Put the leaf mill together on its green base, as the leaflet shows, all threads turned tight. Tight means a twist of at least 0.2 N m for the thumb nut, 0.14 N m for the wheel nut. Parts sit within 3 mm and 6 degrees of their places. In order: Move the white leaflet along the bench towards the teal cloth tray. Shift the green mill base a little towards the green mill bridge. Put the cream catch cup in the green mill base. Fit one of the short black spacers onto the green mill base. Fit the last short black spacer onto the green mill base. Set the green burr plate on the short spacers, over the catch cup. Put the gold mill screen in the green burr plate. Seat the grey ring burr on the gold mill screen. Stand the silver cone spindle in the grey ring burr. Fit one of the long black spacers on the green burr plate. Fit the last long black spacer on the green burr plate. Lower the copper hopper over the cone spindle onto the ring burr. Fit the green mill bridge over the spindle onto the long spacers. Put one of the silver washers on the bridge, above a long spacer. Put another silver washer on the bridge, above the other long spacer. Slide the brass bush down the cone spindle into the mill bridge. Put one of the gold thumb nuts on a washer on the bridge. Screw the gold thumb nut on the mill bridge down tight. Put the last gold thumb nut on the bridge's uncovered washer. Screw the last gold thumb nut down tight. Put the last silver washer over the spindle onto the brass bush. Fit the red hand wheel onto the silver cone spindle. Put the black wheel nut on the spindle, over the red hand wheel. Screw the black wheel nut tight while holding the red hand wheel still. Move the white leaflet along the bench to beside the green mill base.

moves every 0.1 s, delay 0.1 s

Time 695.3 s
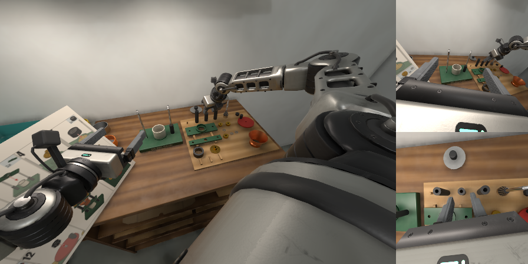C544 R513604398479588542590500544038e578531333 L448565319510517598599500490106e389538220 E456544

R499504502
R498510504
R496516506
R495519508
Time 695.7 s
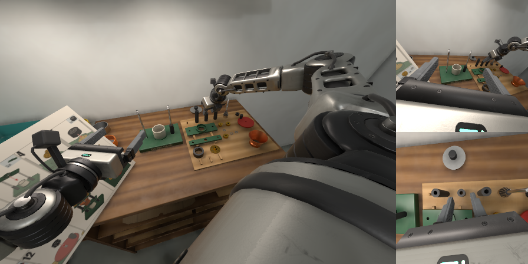C544 R512608400479588542590500544038e576532335 L448565319510517598599500490106e389538220 E456544

R495518508
R497515507
R498510505
R499506503
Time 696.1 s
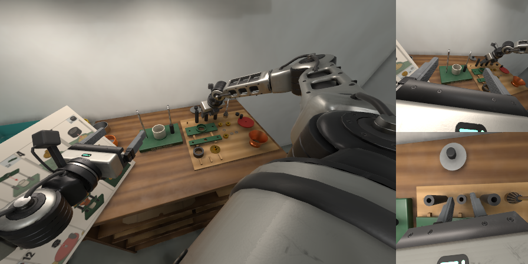C544 R511615403479588542590500544038e571534338 L448565319510517598599500490106e389538220 E456544

hold
hold
R500500500501500500462
hold
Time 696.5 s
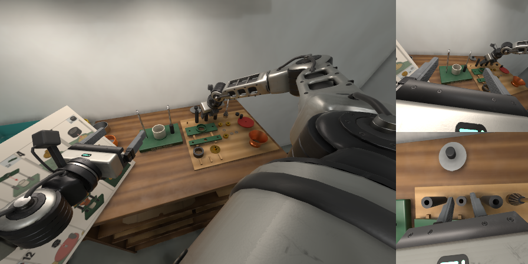C544 R511615403479588542590500544038e570534338 L448565319510517598599500490106e389538220 E456544

R500500500
hold
R500498500
R500492500
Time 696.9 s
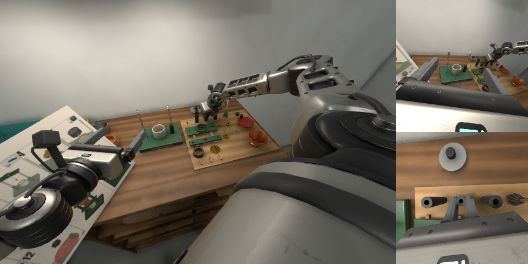C544 R511615403479588543590500544018e570534338 L448565319510517598599500490106e389538220 E456544

R499485499
R496476497499499500500
R491469495499497500500
R484466491500495499500
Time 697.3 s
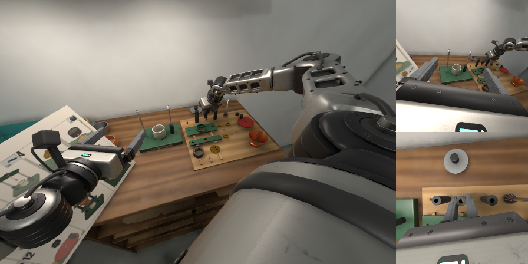C544 R509607403478588542589500546018e572532337 L448565319510517598599500490106e389538220 E456544

R477466487500493500500
R471467484500490500500
R467467481500489500500
R465466480500488500500e490489504
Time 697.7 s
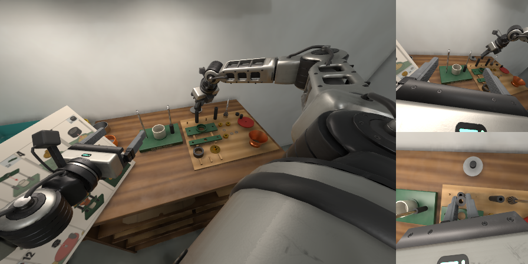C544 R499592396474588539583500556018e573530337 L448565319510517598599500490106e389538220 E456544

R465466479500488500500
R466466480500489500500
R466466480499489500500
R465467479499488500500
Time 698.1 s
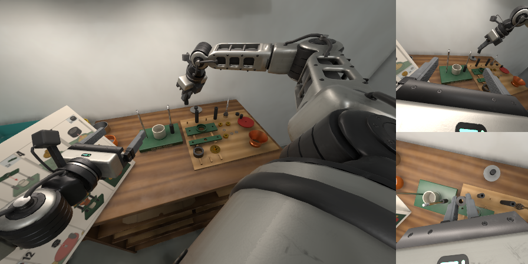C544 R483577387467588534572500570018e568525339 L448564319510517598599500490106e389538220 E456544

R465469479500488500500
R465474479500488500500
R464480479500488500500e477487505
R463488478500488500500
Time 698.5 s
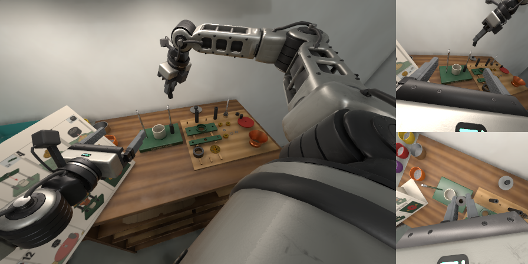C544 R468564378462588527557500582018e559521342 L448564319510517598599500490106e389538220 E456544

R462496477500487501500
R462506476500487501500
R463512477500487500500
R469513481500489500500
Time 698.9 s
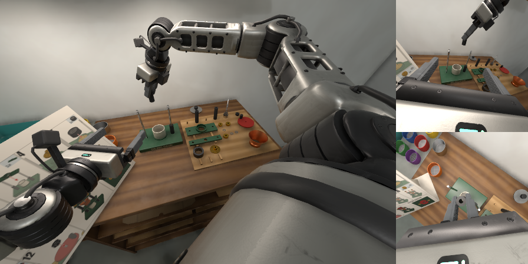C544 R451564368457588519540500592018e547518344 L448565319510517598599500490106e389538220 E456544

R477511486500492501500
R488506492
R497502498500499500500
hold
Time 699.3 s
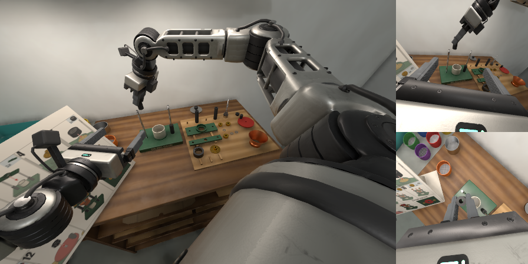C544 R443568362455588515531500595018e539520345 L448565319510517598599500490106e389538220 E456544

hold
hold
R497500502
R492501503
R488502504
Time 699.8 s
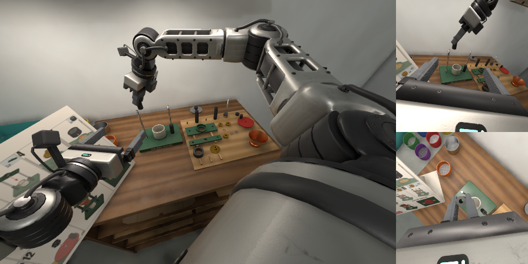C544 R442568363455588515531500595018e538520345 L448565319510517598599500490106e389538220 E456544

R486503505
R490505503
R496507501
R499507501
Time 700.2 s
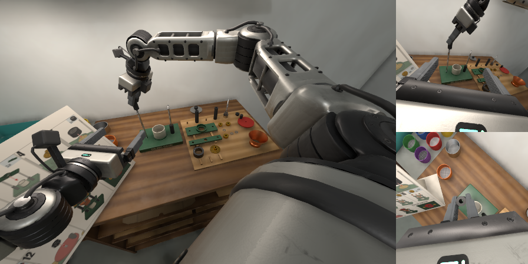C544 R437570364455588515531500595018e533520345 L448565319510517598599499490106e389538220 E456544

R500505501
hold
hold
hold
R500507500
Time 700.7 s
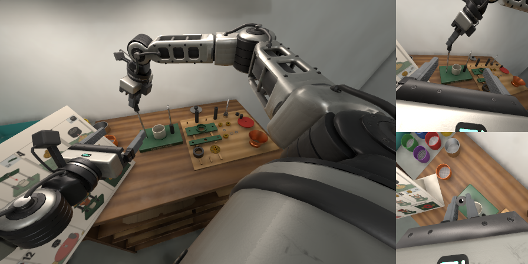C544 R437572365455588515531500595018e533521345 L448565319510517598599500490106e389538220 E456544

R500515500e500501500
R500524500e500505500
R500530500
R501544500
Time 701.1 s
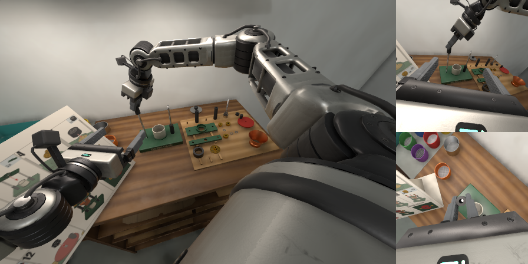C544 R437575365454588515531500595018e533522345 L448564319510517598599500490106e388538220 E456544

R501559500
R500562501
R500534500
R500534500
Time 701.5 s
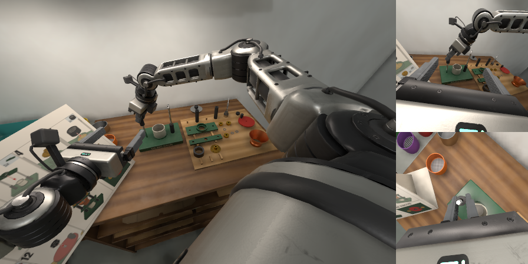C544 R437592364455588515531500595018e532528345 L448564319510517598599499490106e389537219 E456544

R500535501
R500528500
R499521500
R500514500
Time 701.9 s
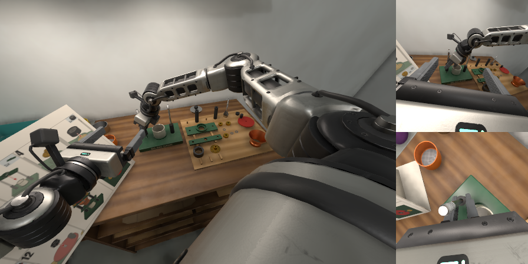C544 R437606365455588515531500595018e529535345 L448564319510517598599500490106e389537220 E456544

R500508501
hold
R500501500500500500512
hold
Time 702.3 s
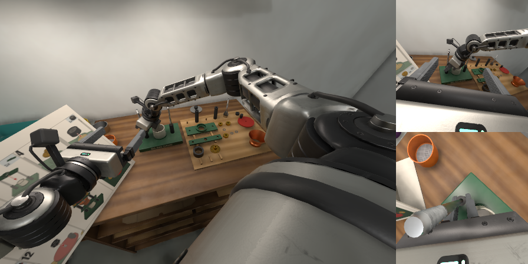C544 R437611365455588515531500595018e528537344 L448564319510517598599500490106e389538220 E456544

hold
hold
R500499500
R503493499
R506485498
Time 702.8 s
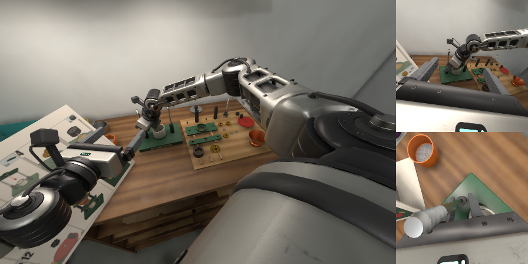C544 R437610365455588515531500595030e529536345 L448564319510517598599499490106e389538220 E456544

R510475497e514484502
R512468496
R514466495
R514467495
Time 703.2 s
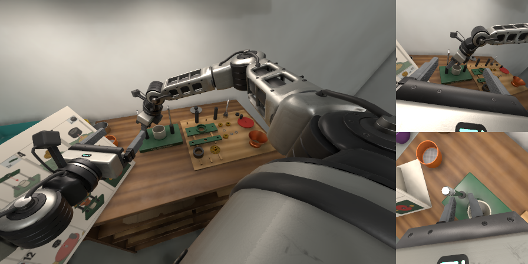C544 R441602363455588515531500595030e534532345 L448565319510517598599500490106e389539220 E456544

R513465496
R515466497500500499500
R520467500499497497500
R526468504498494495540
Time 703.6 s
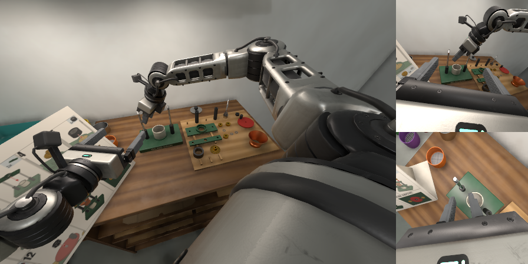C544 R448586362455588515531499595030e543526345 L448565319510517598599499490106e389539220 E456544

R534472509498491493540
R539476512498488490540
R543484514498487489512
R544492515498487489500
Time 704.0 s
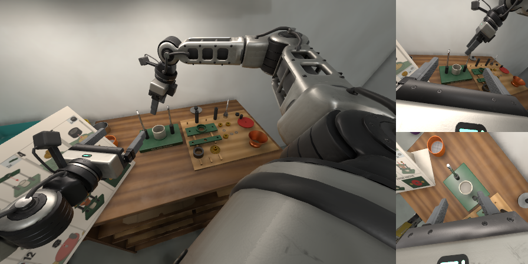C544 R462574365464593508518499598070e552522344 L448565319510517598599500490106e389539220 E456544

R544499516499487489500e514498496
R543505515499487489500e512497496
R540513514500488489500
R536519513501489490500
